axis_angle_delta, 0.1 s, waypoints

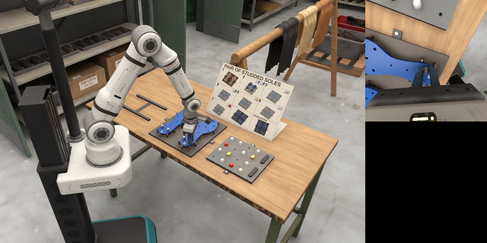R 467 94 36, 1 0 -100, -44 -90 0, 15. Base. Camera 228 -1059 1022, 14 79 -59, 99 -17 0

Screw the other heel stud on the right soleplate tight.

position: 0.0 0.0 0.0; rotation: 0.01 0.00 -1.00 44.0; gripper: 0.0
base: 0.0 0.0 0.0
